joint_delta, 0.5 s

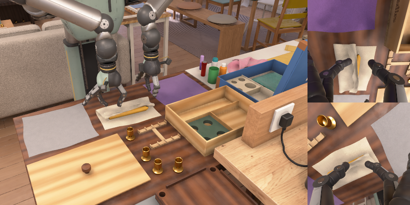R joints 117 25 -127 102 -61 19 -72, 537 -149 899, 0 0 -100, -56 -83 0, 34, tips 0 -31 145, 23 102 129, 0 21 146, -23 102 129. L joints 112 12 -119 96 -63 17 -16, 538 41 896, 4 -1 -100, 99 -15 4, 36, tips 0 30 145, 23 -102 130, 0 -23 147, -23 -103 129. Torso joints 677. Base. Camera 1393 -515 1505, -70 46 -55, 55 83 0

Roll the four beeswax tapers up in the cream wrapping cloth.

R505493490511514499403489t500507499i500501500m500498500r500500499 L487506498515504480520494t500495499i500500499m500503500r500500499
